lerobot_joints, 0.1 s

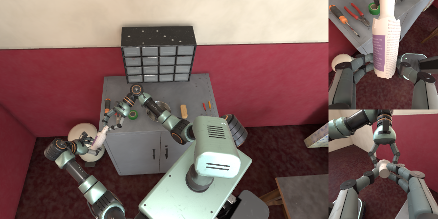R joints 30 2 74 -106 96 -167, 568 -33 190, -1 94 -33, 100 1 0, 14, tips 0 -16 144, 12 15 145, -12 16 146. L joints 33 -4 77 -144 107 -166, 570 66 123, -4 -61 -79, -100 2 4, 41, tips 0 32 145, 12 -26 146, -12 -25 146. Torso joints 835. Camera 35 195 1167, 33 -43 -84, -76 -65 3
{"right_j1.pos": 29.7, "right_j2.pos": 2.2, "right_j3.pos": 74.5, "right_j4.pos": -106.4, "right_j5.pos": 95.9, "right_j6.pos": -166.9, "right_grip.pos": 11, "right_thumb_x.pos": 0.0, "right_thumb_y.pos": -15.7, "right_thumb_z.pos": 144.1, "right_index_x.pos": 11.5, "right_index_y.pos": 14.8, "right_index_z.pos": 145.4, "right_middle_x.pos": -11.5, "right_middle_y.pos": 16.5, "right_middle_z.pos": 145.8, "left_j1.pos": 33.0, "left_j2.pos": -3.9, "left_j3.pos": 76.6, "left_j4.pos": -143.9, "left_j5.pos": 107.0, "left_j6.pos": -166.5, "left_grip.pos": 32, "left_thumb_x.pos": 0.0, "left_thumb_y.pos": 32.4, "left_thumb_z.pos": 144.9, "left_index_x.pos": 11.5, "left_index_y.pos": -25.5, "left_index_z.pos": 145.7, "left_middle_x.pos": -11.5, "left_middle_y.pos": -25.0, "left_middle_z.pos": 145.7, "t1.pos": 835.1}

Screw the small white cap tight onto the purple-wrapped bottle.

{"right_j1.pos": 30.3, "right_j2.pos": 0.9, "right_j3.pos": 76.6, "right_j4.pos": -111.1, "right_j5.pos": 97.4, "right_j6.pos": -164.8, "right_grip.pos": 0, "right_thumb_x.pos": 0.0, "right_thumb_y.pos": 11.0, "right_thumb_z.pos": 129.8, "right_index_x.pos": 11.5, "right_index_y.pos": -5.2, "right_index_z.pos": 136.3, "right_middle_x.pos": -11.5, "right_middle_y.pos": -7.5, "right_middle_z.pos": 134.8, "left_j1.pos": 33.0, "left_j2.pos": -3.9, "left_j3.pos": 76.6, "left_j4.pos": -143.9, "left_j5.pos": 107.0, "left_j6.pos": -166.4, "left_grip.pos": 20, "left_thumb_x.pos": 0.0, "left_thumb_y.pos": 1.9, "left_thumb_z.pos": 134.7, "left_index_x.pos": 11.5, "left_index_y.pos": -0.1, "left_index_z.pos": 136.1, "left_middle_x.pos": -11.5, "left_middle_y.pos": 0.3, "left_middle_z.pos": 136.2, "t1.pos": 835.1}
